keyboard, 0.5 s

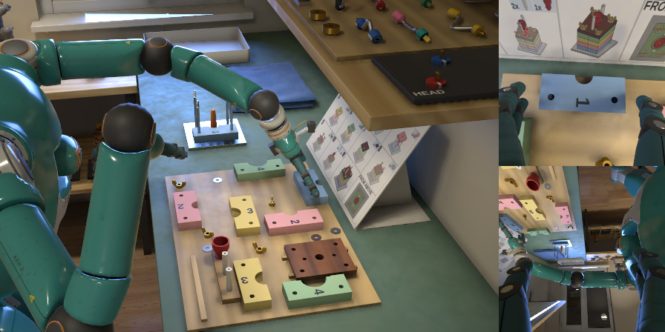R -195 545 928, -12 64 76, -99 1 -16, 126, tips 0 -75 146, 12 74 147, -12 74 147. L 141 821 1308, 47 88 9, 19 0 -98, 126, tips 0 81 143, 12 -79 144, -12 -79 144. Base. Camera 877, 0 52 86, 100 0 0

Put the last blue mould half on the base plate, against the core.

L> a1 f26 e1 x1 thumb 0 -8 3 index 0 11 3 middle 0 13 3
